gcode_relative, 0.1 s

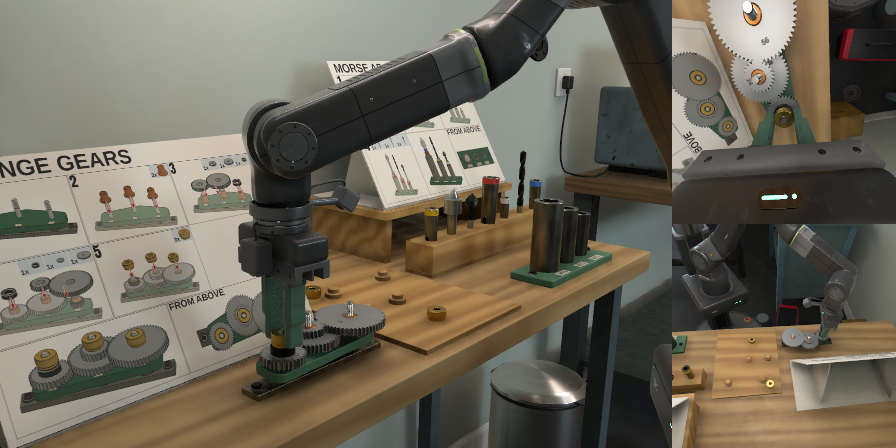R 624 217 61, -1 0 -100, -82 57 0, 27. Camera 375 917 365, 25 -94 -23, -97 -26 0

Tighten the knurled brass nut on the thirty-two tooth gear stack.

G91 G1 X0.0 Y-0.1 Z0.0 A0.0 B-0.1 C-11.8 S13.6
